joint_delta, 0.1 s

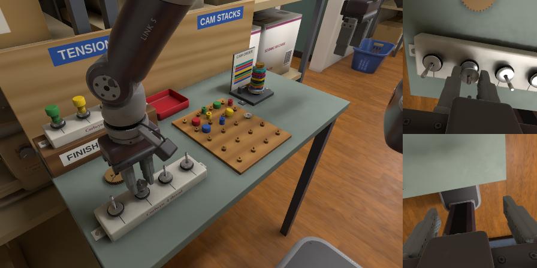R joints -6 7 18 128 0 27 6, 331 -159 212, 0 0 -100, 0 -100 0, 94. L joints 42 49 22 73 0 36 -42, 411 502 74, -1 0 -100, -1 -100 0, 27. Torso joints 831. Base. Camera 87 637 454, 58 -53 -62, -67 -74 1

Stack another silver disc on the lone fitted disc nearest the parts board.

L500507501496500495500493 B500500500
